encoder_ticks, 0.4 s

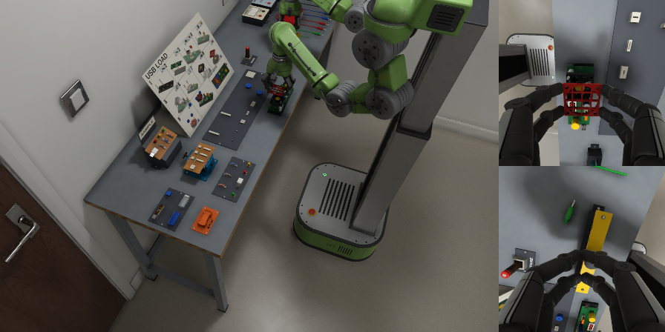R joints 13 -24 87 47 124 143 -82, 467 -287 985, 0 0 -100, -97 -22 0, 0, tips 18 -7 146, 18 6 146, -18 5 146, -18 -8 146. L joints -25 -28 70 74 115 153 -40, 399 50 958, 1 0 -100, 100 0 1, 46, tips 18 31 146, 18 -31 147, -18 -31 147, -18 31 147. Torso joints 777. Base. Camera 87 1127 1997, 22 -54 -81, -93 -37 -1
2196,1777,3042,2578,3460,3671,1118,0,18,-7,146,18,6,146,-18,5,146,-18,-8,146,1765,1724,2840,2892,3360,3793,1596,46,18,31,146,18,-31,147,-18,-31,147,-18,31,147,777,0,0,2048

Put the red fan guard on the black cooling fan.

2196,1775,3043,2579,3460,3670,1118,0,18,-4,145,18,3,145,-18,2,144,-18,-4,144,1767,1711,2851,2891,3353,3800,1588,31,18,27,146,18,-25,146,-18,-25,146,-18,26,146,777,0,0,2048
